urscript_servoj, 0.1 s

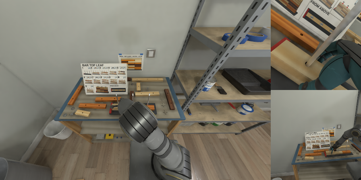R joints -72 33 -36 118 -44 -2 96, 442 284 64, 0 25 -97, 100 0 0, 54, tips 12 6 105, 18 72 105, 4 73 105. Torso joints 591. Base. Head 0 47. Camera 19 160 713, 68 0 -73, 0 -100 0
servoj([-1.2537, 0.5755, -0.6362, 2.0574, -0.7618, -0.0425, 1.6674])
rq_move(85)
set_thumb([0.012, 0.006, 0.105])
set_index([0.018, 0.072, 0.105])
set_middle([0.004, 0.073, 0.105])
set_torso([0.591])
set_base([0.000, 0.000, 0.0000])
set_head([0.0001, 0.8190])

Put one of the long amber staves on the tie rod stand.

servoj([-1.2276, 0.5416, -0.6086, 2.0571, -0.7768, -0.0148, 1.6576])
rq_move(81)
set_thumb([0.012, 0.005, 0.105])
set_index([0.017, 0.072, 0.105])
